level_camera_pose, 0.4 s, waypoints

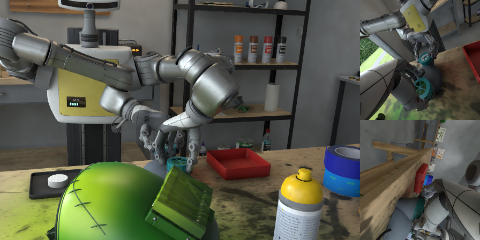R -24 369 983, 29 42 -86, 95 0 32, 54, tips 13 16 134, 25 85 135, 7 85 136, -11 79 131. L 16 357 862, -1 100 0, 73 1 -68, 54, tips 13 -16 134, 25 -86 136, 7 -86 135, -11 -81 131. Camera 433, 1 28 96, 100 -5 0
R494592496529542414595500532054t500500500i500500500m500500500r500500500 L504589465499600500573501432054t500500500i500500500m500500500r500500500

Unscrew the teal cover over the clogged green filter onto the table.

R494592496529542414595500532039t500522497i499487498m500492499 L504589465500600500588500452036t503461489i498525495m499516497r500503500
